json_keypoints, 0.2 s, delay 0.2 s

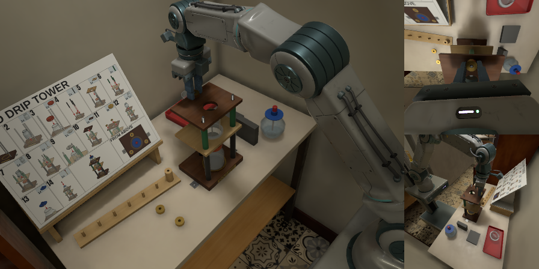R 656 7 287, 0 0 -100, 15 -99 0, 25. Camera 88 473 844, 54 -46 -70, -69 -72 -7
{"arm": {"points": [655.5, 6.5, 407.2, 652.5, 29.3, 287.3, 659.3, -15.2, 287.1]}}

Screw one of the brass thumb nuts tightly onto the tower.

{"arm": {"points": [655.7, 6.7, 404.1, 656.9, 18.0, 284.2, 653.8, -2.2, 284.0]}}
